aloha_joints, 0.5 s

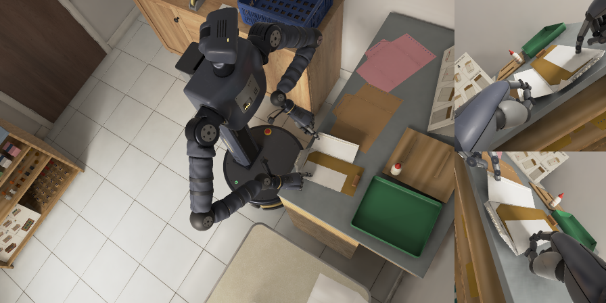R joints 37 57 -94 118 -12 -32 68, 368 -123 798, 14 13 -98, 73 65 19, 0, tips 33 78 94, 29 111 121, 6 40 64, -10 38 59, -22 38 55. L joints 17 44 -94 129 -40 -85 93, 296 108 828, 29 -3 -96, -95 6 -29, 0, tips 32 -78 95, 29 -110 122, 6 -40 64, -10 -37 59, -22 -37 55. Torso joints 771. Base. Camera 717 -478 2454, -40 18 -90, 81 53 -25
[0.299, 0.772, -1.635, 2.259, -0.693, -1.479, 1.629, 0.00, 0.032, -0.078, 0.095, 0.029, -0.110, 0.122, 0.006, -0.040, 0.064, -0.010, -0.037, 0.059, -0.022, -0.037, 0.055, 0.651, 0.989, -1.641, 2.056, -0.205, -0.557, 1.194, 0.00, 0.033, 0.078, 0.094, 0.029, 0.111, 0.121, 0.006, 0.040, 0.064, -0.010, 0.038, 0.059, -0.022, 0.038, 0.055, 0.771, 0.000, 0.000, 0.000]

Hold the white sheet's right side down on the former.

[0.324, 0.630, -1.622, 2.392, -0.698, -1.688, 1.448, 0.00, 0.033, -0.078, 0.095, 0.029, -0.110, 0.122, 0.006, -0.040, 0.064, -0.010, -0.037, 0.058, -0.022, -0.037, 0.054, 0.665, 0.981, -1.656, 2.051, -0.176, -0.574, 1.178, 0.00, 0.033, 0.078, 0.095, 0.028, 0.104, 0.123, 0.006, 0.040, 0.064, -0.010, 0.038, 0.059, -0.022, 0.038, 0.055, 0.771, 0.000, 0.000, 0.000]
